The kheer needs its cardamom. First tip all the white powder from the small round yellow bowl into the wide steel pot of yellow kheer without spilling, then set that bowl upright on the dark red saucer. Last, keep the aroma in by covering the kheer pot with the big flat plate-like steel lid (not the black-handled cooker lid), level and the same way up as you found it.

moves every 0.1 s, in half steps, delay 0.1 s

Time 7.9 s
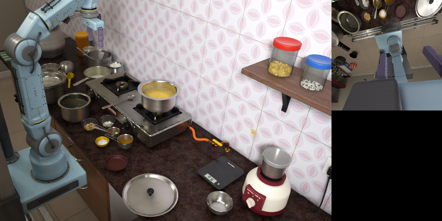C534 R431620555501600500565500424072e383612504

hold
B500496500
B500484500
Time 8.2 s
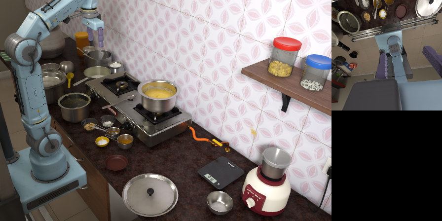C534 R431620555501600500565500424072e383612504

B500469500
B500456500
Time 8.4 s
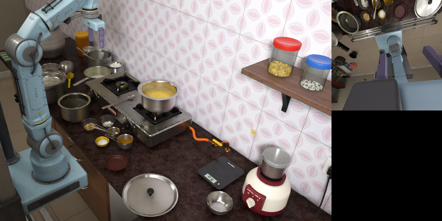C534 R433620552501600500565500424072e385612502

B500448500
B500445500
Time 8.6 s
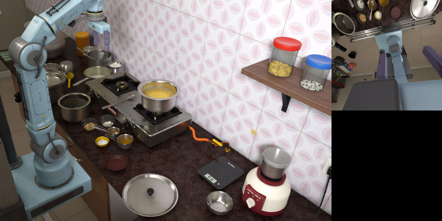C534 R440620544501600500565500424072e391612496

B500448500
B500456500
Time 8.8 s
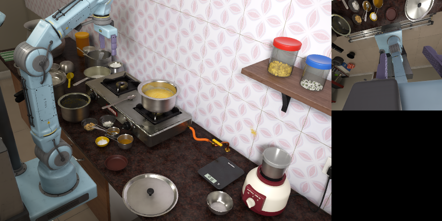C534 R448620534500600500565500424072e399612486

B500468500
B500484500
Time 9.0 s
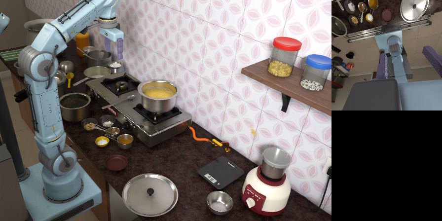C534 R454620527500600500565500424072e405612479

hold
hold
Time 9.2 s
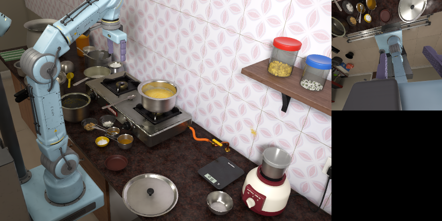C534 R456620525500600500565500424072e408612475

hold
hold
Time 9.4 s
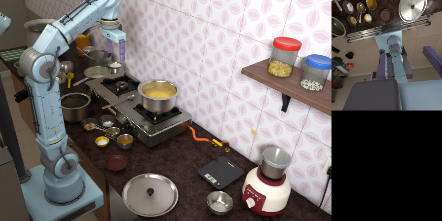C534 R455620526500600500565500424072e408612475

hold
R499502502500500500460
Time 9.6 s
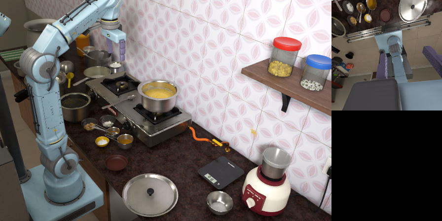C534 R455620526500600500565500424072e408612476

R500510504500498500460
R501522513499494497460
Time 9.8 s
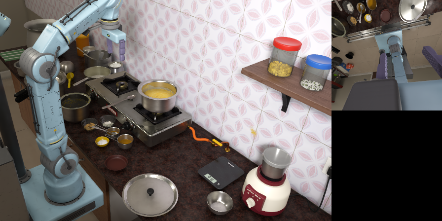C534 R455621526500600500565500424068e408612476

R501542526500488496460
R501562537500482496470
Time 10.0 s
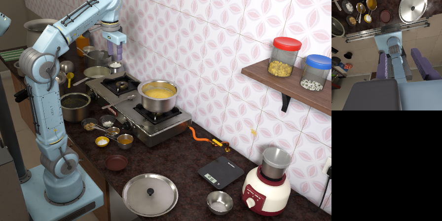C534 R456624528502600500567499426043e407612475

R500580545498478495500
R497588548498476493500
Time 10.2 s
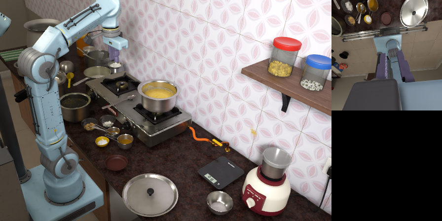C534 R456631532503600500573497431020e407612475

R493594548498474493500
R488594543498474493500
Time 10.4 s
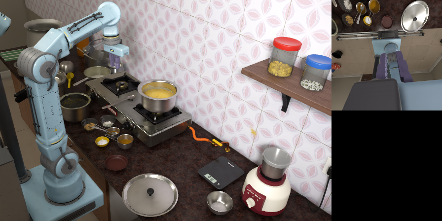C534 R455641538506600499579495438020e407612475

R485598541497474490500
R481596540499474491500
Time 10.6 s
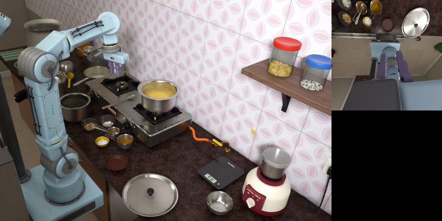C534 R454652543508600499584492447020e407612475

R476598536499472491500
R475600533498472493500
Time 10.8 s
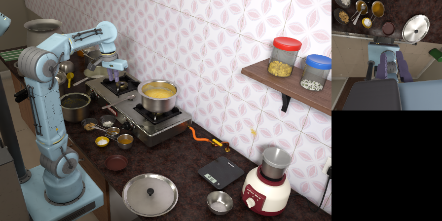C534 R452662547512599499589489455020e407612476

R469600531498472493500
R466596528496474492500
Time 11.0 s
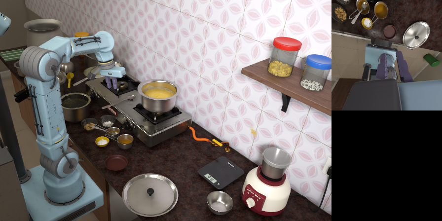C534 R449673550514599500593486465020e407612477

R461598524497474490500
R463596520499474491500
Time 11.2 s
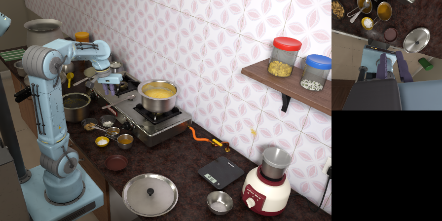C534 R445684553518598500595483474020e408612480

R459596519498472493500
R455596518498472493500
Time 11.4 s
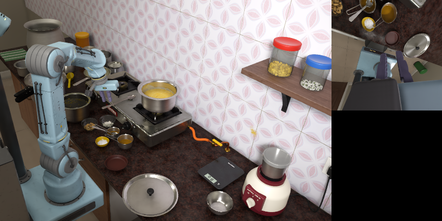C534 R441695556521598501597480484020e410612483

R453596517498474493500
R452594514498474493500
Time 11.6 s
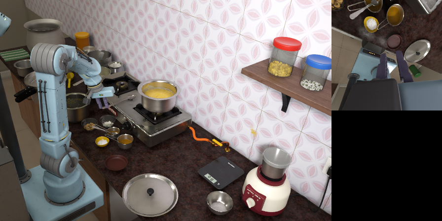C534 R436705558523597502597477495020e411612487

R451594512498474493500
R449594511498474493500
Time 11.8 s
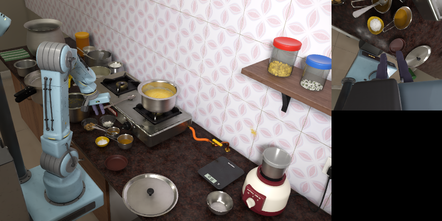C534 R431716559525597504597475504020e413613494

R453592511498476493500
R458592510498478493500
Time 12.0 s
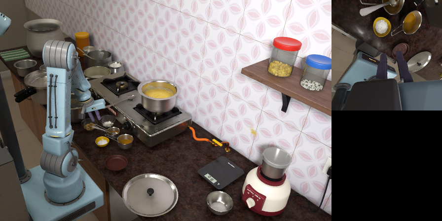C534 R425726560527596506595472514020e415615502

R471592509500482496500
R485588507499488497500
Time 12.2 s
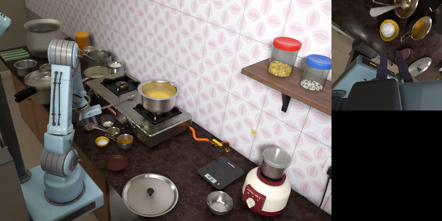C534 R421736561529595507593470522020e415618512

R500576504
R508564503501498498500
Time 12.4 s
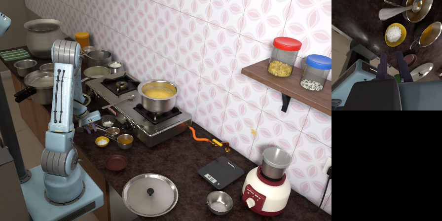C534 R420745562529595507592470526020e414622522

R510544502
R506524502
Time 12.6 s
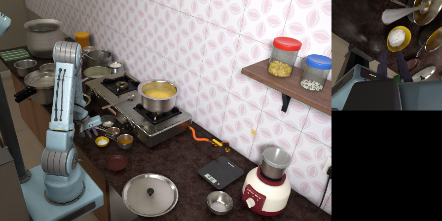C534 R421752562530595508591469526020e413626530

R504512501
hold
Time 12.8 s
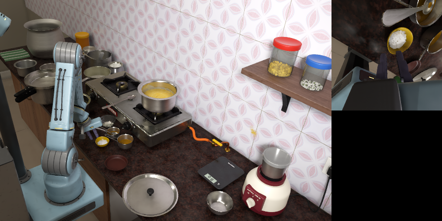C534 R421754563530595508591469526020e412628533

hold
hold
hold
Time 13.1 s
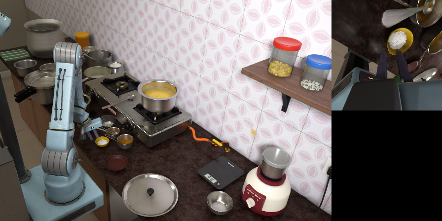C534 R422754563530595508591469526020e412629534

hold
hold
R499500502
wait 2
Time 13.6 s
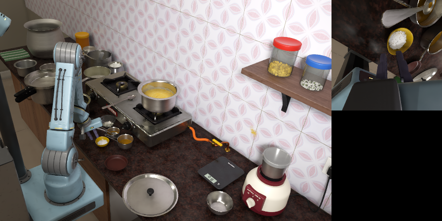C534 R421754563530595508591469526020e412629534

hold
R502504501
R504510501
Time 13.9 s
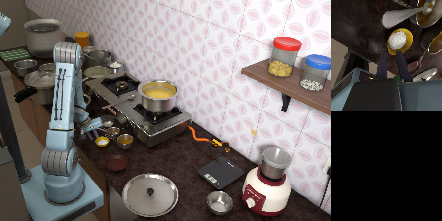C534 R421754563530595508591469526020e412629534

R505520504502500501500
R507526505
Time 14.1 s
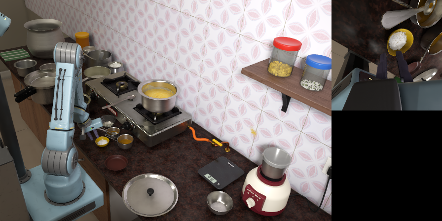C534 R422755563530595508591469526020e412629535

R507528505
R507524505
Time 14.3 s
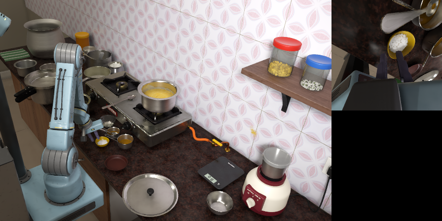C534 R423758564530595509592469526020e411631538

R506518502
R504512501
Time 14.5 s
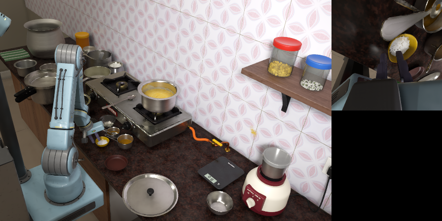C534 R423761564530595509592469526020e411633540

hold
hold
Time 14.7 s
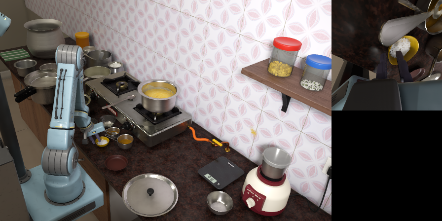C534 R424762564530595509592469526020e411634542

hold
R500500500500500500481
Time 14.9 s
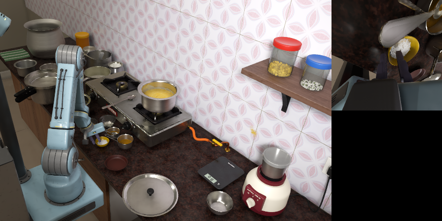C534 R424762564530595509592469525020e411635542

hold
hold
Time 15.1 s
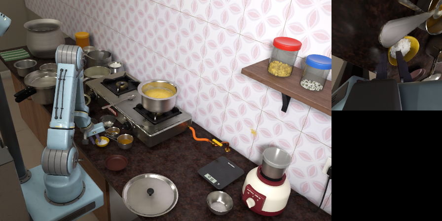C534 R424762564530595509592469525016e411635542

hold
hold
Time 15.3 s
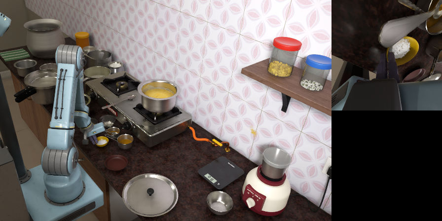C534 R424762564530595509592469525004e411635542

hold
R498498499
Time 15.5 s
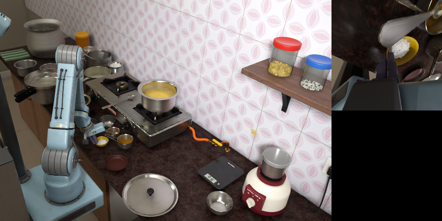C534 R424762564530595509592469525003e411635542

R496492499
R491482497
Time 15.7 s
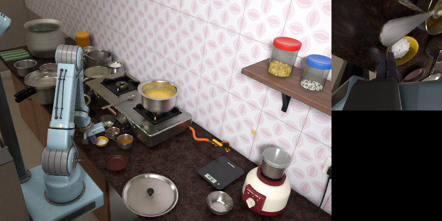C534 R423762564530595509592469526003e411634542

R481470493
R475454493
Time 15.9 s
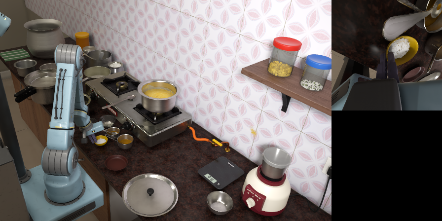C534 R422760564530595509592469525003e411633540

R475442493497502501500
R483432494
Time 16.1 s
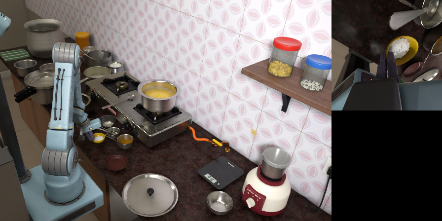C534 R419754563530595509592469525003e410629535

R491426497500500500500
R494434498
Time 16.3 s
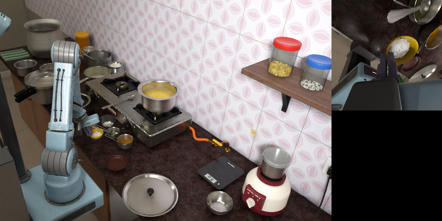C534 R418746562529595508592469525003e412625528

R497454501
R499474502
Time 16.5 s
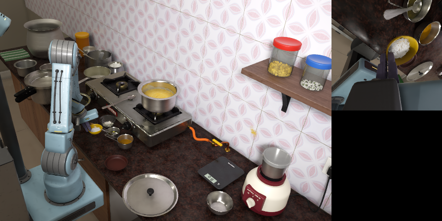C534 R417739562530595508592469525003e413621520

hold
hold
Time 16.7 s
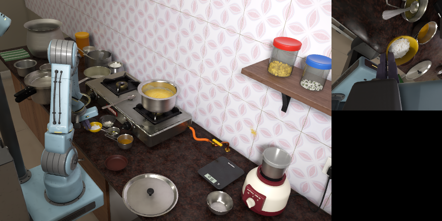C534 R417737562530595508592469525003e413620517

hold
hold
R508492507499504502500
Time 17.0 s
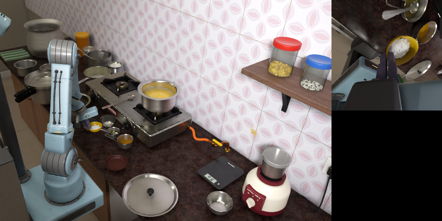C534 R417737562530595508592469525003e413620517

R518484515499510502500
R531470524501518503500
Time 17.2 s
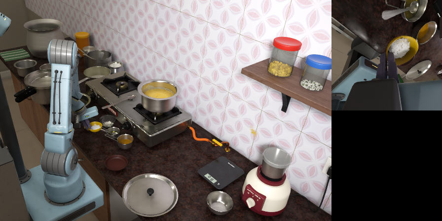C534 R418737563529595508592470524003e414620517

R544458536500526504500
R559446547502534507500
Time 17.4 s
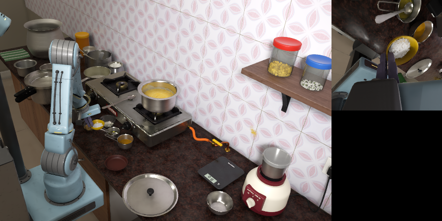C534 R421734565529596506594470518003e415619515

R566440552502536507500
R568436553502538507500
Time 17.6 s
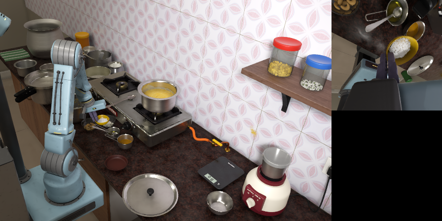C534 R427728570527596503596473506003e418619514

R569436555502540507500
R567438555500540506500
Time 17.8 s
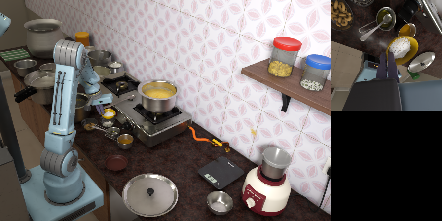C534 R434721576524597500597476492003e421619514

R567438557500538506500
R568436557502538507500
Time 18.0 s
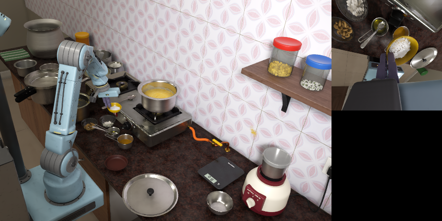C534 R442714582522598496595478478003e424620516

R567440555502538507500
R567442557503538510500
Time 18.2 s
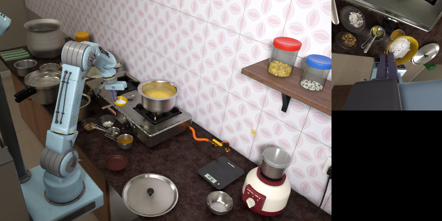C534 R449707588518598494591481464003e427622519

R564448558508534514500
R565458560516530521500
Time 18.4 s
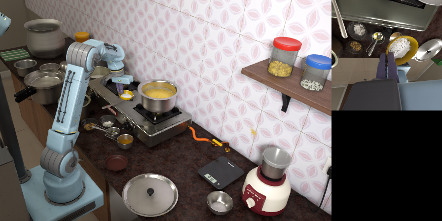C534 R456701594514599493586484451003e430625523

R563468562522524527500
R561478565529520532500
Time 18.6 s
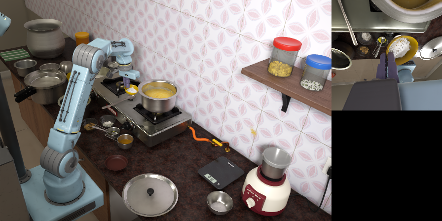C534 R463696600506600497581493441003e435628527

R557484566534518536500
R557484566537518537500
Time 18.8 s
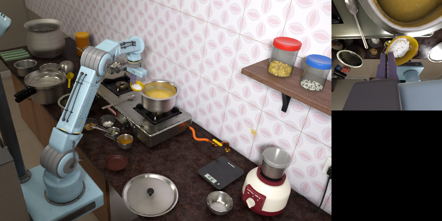C534 R470693607494600506576509435003e442632529

R559484565537516539500
R554486556537514537500
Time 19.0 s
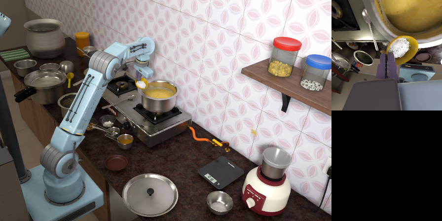C534 R476691614481596520569527433003e450637531

R549490541539510538500
R546490526541506539500
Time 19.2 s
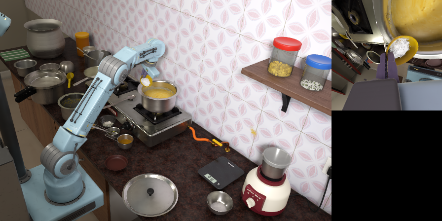C534 R482690621470589534560545434003e457643532

R545494512540504536500
R537494503539502534500
